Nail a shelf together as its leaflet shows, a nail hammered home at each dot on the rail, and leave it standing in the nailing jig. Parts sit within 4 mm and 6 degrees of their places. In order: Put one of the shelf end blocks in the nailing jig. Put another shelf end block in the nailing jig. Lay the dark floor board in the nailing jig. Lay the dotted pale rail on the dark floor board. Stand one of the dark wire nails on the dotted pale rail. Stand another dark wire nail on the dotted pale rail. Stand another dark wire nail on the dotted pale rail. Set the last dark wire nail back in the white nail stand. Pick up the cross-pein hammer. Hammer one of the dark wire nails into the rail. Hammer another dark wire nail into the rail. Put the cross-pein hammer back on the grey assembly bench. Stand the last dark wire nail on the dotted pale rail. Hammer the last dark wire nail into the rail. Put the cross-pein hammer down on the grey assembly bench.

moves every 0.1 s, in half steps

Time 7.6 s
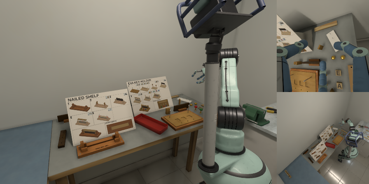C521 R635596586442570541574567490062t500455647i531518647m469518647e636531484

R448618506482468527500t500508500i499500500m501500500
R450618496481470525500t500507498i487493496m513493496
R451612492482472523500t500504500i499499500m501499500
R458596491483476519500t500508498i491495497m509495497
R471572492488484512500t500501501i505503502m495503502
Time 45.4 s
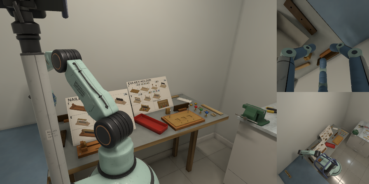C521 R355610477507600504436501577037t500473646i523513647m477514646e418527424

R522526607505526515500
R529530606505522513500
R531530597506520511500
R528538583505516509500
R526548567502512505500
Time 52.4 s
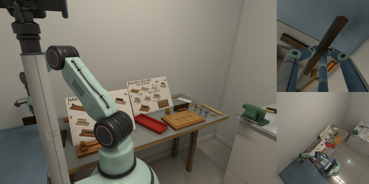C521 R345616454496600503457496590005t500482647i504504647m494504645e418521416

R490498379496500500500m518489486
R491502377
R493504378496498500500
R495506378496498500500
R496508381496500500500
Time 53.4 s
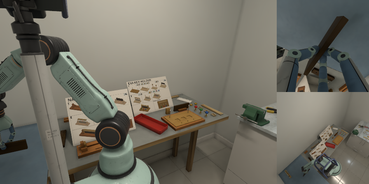C521 R341619395495600498456499590005t500482647i504504647m494504645e419512391

hold
hold
hold
hold
B500498500
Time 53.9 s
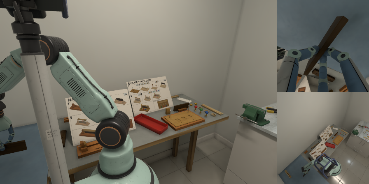C521 R341619394495600498456500590005t500482647i504504647m494504645e419512391

B500496500
B499493500
B499489500
B499486500
B499483500
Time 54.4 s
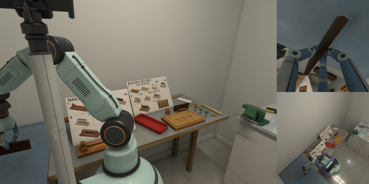C521 R346619396495600498456500590005t500482647i504504647m494504645e423512392

B499481500
B499478500
B499475500
B498473500
B498471500
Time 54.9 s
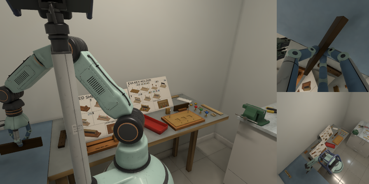C521 R359619402495600498456500590005t500482647i504504647m494504645e435512397

B498469500
B498467500
B498466500
B498464500
B498463501
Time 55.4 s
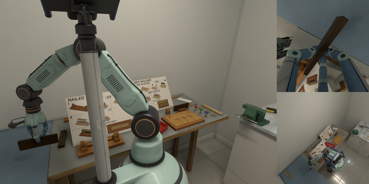C521 R376619409495600498456500590005t500482647i504504647m494504645e452512404

B498462501
B498461500
B498461500
B498461500
B498461500
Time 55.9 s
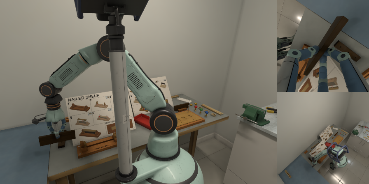C521 R396619417495600498456500590005t500482647i504504647m494504645e471512412

B498461500
B498462500
B497462500
B498465500
B498466500
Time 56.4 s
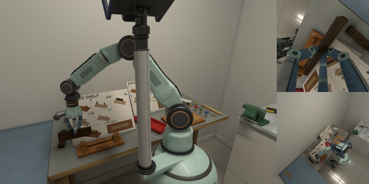C521 R415619425494600498456500590005t500482647i504504647m494504645e491512420

B498467500
B498469500
B498470500
B499473500
B499476501
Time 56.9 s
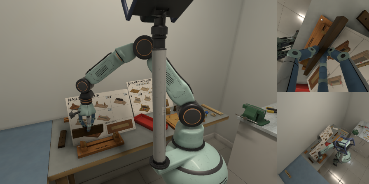C521 R430619431494600498456500590005t500482647i504504647m494504645e506512427

B499478501
B499480500
B499483500
B499486500
B499490500
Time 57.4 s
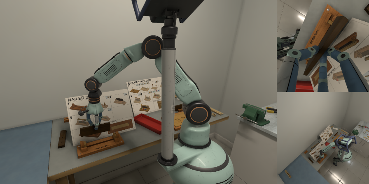C521 R439619434494600498456500590005t500482647i504504647m494504645e516512431

B499493500
B500495500
hold
hold
hold
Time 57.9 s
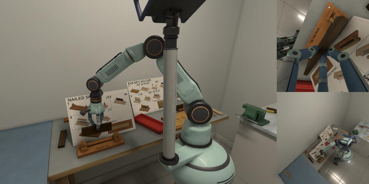C521 R440619435494600498456500590005t500482647i504504647m494504645e518512432

hold
hold
hold
hold
R500502500
R501512507
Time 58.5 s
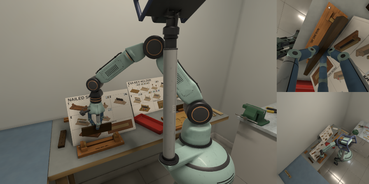C521 R440620435494600498456500590005t500482647i504504647m494504645e518512432

R503524514
R503530519499500497500
R504530517
R502518510
hold
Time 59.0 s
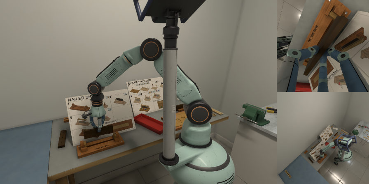C521 R441626439496600497455501590005t500482647i504504647m494504645e515514434

hold
hold
R501510503
R501520503501498503500
R501522503
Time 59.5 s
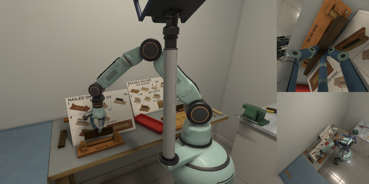C521 R441629439495600498455500589005t500482647i504504647m494504645e514515434

R500518500
R502510501
R504504502
R506500502
R504502502
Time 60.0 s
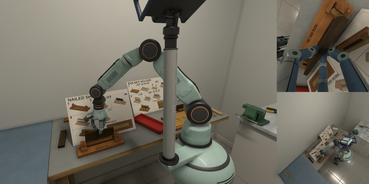C521 R442631440494600498455500589005t500482647i504504647m494504645e514516434

R502510501501500498500
R500520500503500497500
R499526497506500496500
R500526496510500498500t500518491
R500524496513502501500
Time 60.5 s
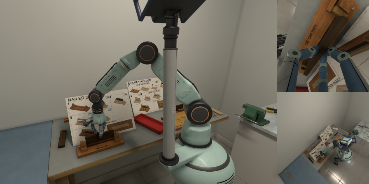C521 R442637439497600503455496589005t500482647i504504647m494504645e510518433

R500520496512500503500
R499516497509500504500
R497512501506500502500
R498510504
R498510504
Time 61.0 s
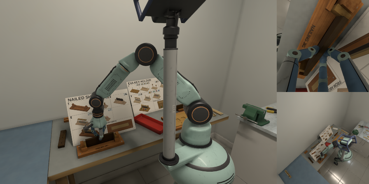C521 R441641439495599509455490589005t500482647i504504647m494504645e509520431

R498508504
R498508504498500499500
R498508506494500498500
R498510506491500496500
R498512506487500495500
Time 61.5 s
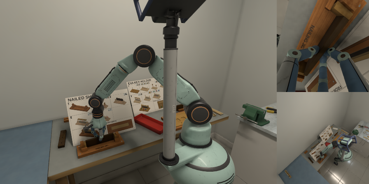C521 R441643440497600504455496589005t500482647i504504647m494504645e507522433

R498512504489500495500
R497506501493500497500
R500502500
hold
hold
Rt500494498i505501500m495502500
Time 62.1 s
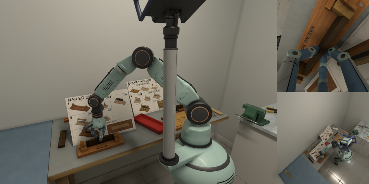C521 R441645440499600499455501589005t500483647i504505647m494504645e505524435

hold
Rt500494498i511505505m489506505
Rt500492499i511505504m489506504
Rt500493501i511506504m489506504
Rt500496502i511506503m489506503
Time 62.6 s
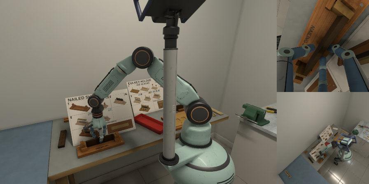C521 R441645440499600499455501589033t500471645i518511651m480512650e505524435

Rt500500502i511506503m489506503
Ri511506502m489506502
Ri512506502m489507502
Ri512507501m489507501
Ri512507501m488507501
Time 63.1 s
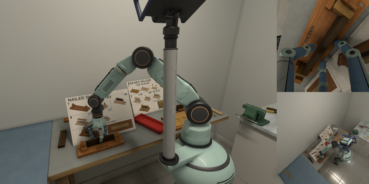C521 R441645440499600499455501589059t500471647i536520654m463522653e505524435

Ri510506500m488507500
R500496500i509505499m488507499
R500480500i508505499m489506499
R500460500i508505498m490506498
R500438500i508505498m491505498
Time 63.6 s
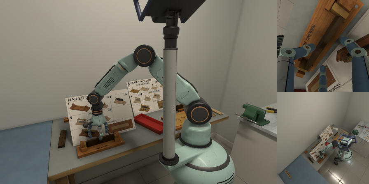C521 R441638441499600499455501589082t500471647i549528653m446531652e507521435

R500422500i508505498m492505497
R500424500i509505498m492504497
R500440500i509505497m492504497
R498468499i508504497m492504497
R498490499i507504497
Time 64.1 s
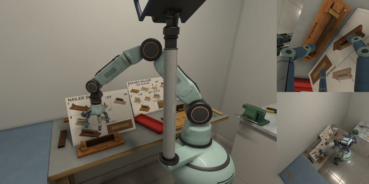C521 R441623440499600499455501589100t500472647i561535649m435538648e514515434

Ri508504497
hold
hold
Ri501501499 B500497500
B501493500
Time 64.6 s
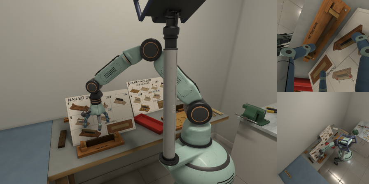C521 R441624441500600499455501589106t500472647i568539647m433539647e515515434

B501488500
B502483500
B502478500
B503474500
B503471499
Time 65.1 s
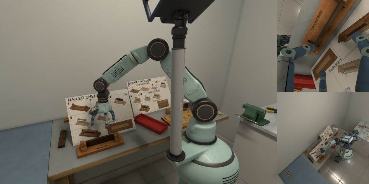C521 R451623447499600499455501589106t500472647i568539647m433539647e523515439

B503468499
B504465500
B504465500
B504464500
B504464500
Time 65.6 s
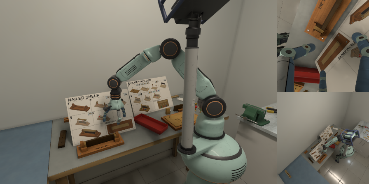C521 R467624457499600499455501589106t500472647i568539647m433539647e539515449

B504464500
B503466499
B503468499
B503471500
B503475500
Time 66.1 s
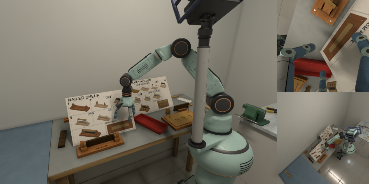C521 R483623467499600499455501589106t500472647i568539647m433539647e555515459

B502479500
B502483500
B502487500
B501492500
hold
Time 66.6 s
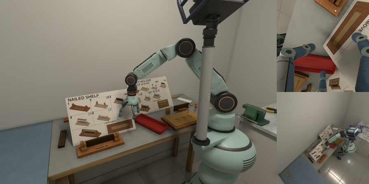C521 R489623471499600499455501589106t500472647i568539647m433539647e562515464

hold
hold
hold
hold
R511472515
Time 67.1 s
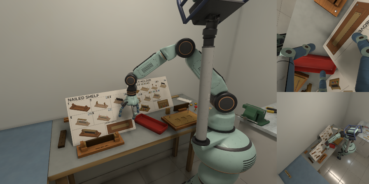C521 R489623471500600499455501589106t500472647i568539647m433539647e562515464

R522440531
R533414544
R539404551
R540400554
R541400558
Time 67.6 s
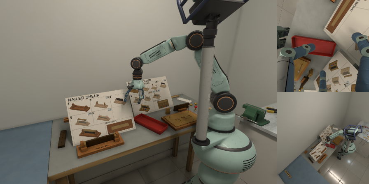C521 R498598484499600499455500589106t500472647i568539647m433539647e577506466

R545404562
R550410567
R552418572
R556428578503500499500
R560434586
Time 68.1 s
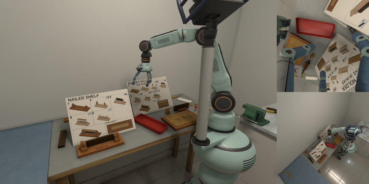C521 R513575504499600499455500589106t500472647i568539647m433539647e591500468

R561440586
R563446587
R566450591
R567458593
R568462596503500499500
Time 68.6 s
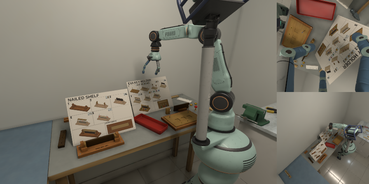C521 R531561528499600499455500589106t500472647i568539647m433539647e598498472

R570468597
R569474598
R571482599503502499500
R571486599
R571492599
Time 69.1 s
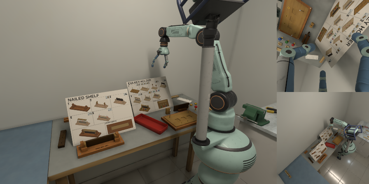C521 R551555555499600500456499590106t500472647i568539647m433539647e600501481

R571500599
R571508599
R571514599503500499500
R571522599
R570530597
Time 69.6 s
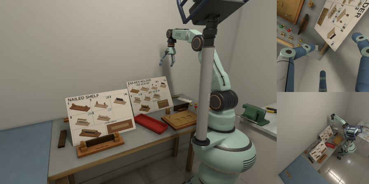C521 R571559582499600501456499590106t500472647i568539647m433539647e601510499

R569542594
R562550589
R558564583
R554578577
R553588570504500500500
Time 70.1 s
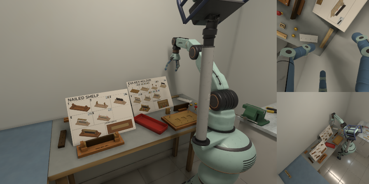C521 R588576605499600501456499590106t500472647i568539647m433539647e605526519

R547594563
R539598553
R530602543
R521606528
R513608516
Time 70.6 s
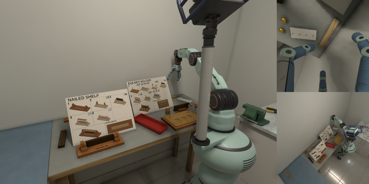C521 R597604617499600502456498590106t500472647i568539647m433539647e608539529

R504604506
R501604503
R498600506
R494594508500502500500
R492574514
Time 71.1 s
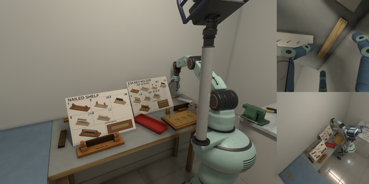C521 R596631619499600502457498590106t500472647i568539647m433539647e608546533

R491550516
R495524511
R498506504
hold
hold
R498516504500498500500
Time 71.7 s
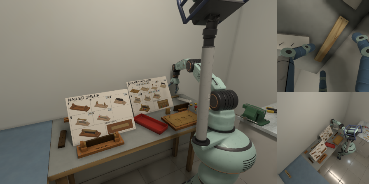C521 R595636621499600502457498590106t500472647i568539647m433539647e607552536

R498534510500496500500
R496548514500496500500
R496552516502496501500
R497548512502496501500
R498542506
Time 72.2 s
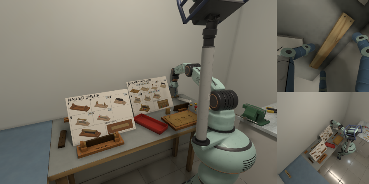C521 R595647624499600502453497588106t500472647i568539647m433539647e607563539

R499534502
R499530502
R500518500
R500506500
Rt500502499
Rt500504498
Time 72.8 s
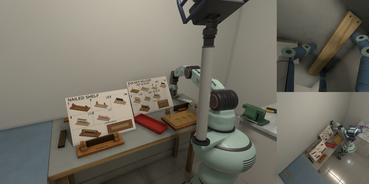C521 R594653624499600503453497588106t500472646i568539647m433539647e606566540

Rt500505499i498499500m501500500
Rt500503503
Rt500503503i498499500
Rt500503503i497499500m501499500
Rt500503502i497498500
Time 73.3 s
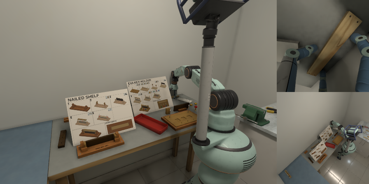C521 R595653624499600503453497588100t500477648i565538647m434538647e606566540

Rt500503502i497498500m501499499
Rt500504502i497498500m502499500
Rt500506500m502499500
Rt500511498m503498500
Rt500515494
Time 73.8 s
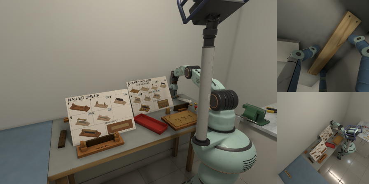C521 R595653624499600502453497588089t500484650i560535647m437536647e606566540

Rt500515493m503499500
Rt500511494m503499500
Rt500508495i499498500m503497500
Rt500504496i498495500m503494500
R500492500t500500498i498492501m503491501
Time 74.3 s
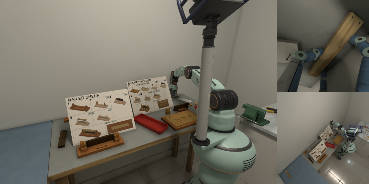C521 R594654624499600503453497588083t500493645i560537646m439538646e606566540

R500482500t500498500i497490501m504489502
R501472498t500497501i497489501m505488502
R502466496t500499502m506490502
R503456493
R507454488
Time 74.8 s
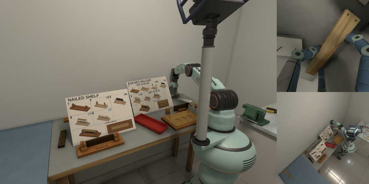C521 R595646623499600503453497588082t500484649i560529647m442528648e607560538

R508460486
R505472489
R502486494
hold
hold
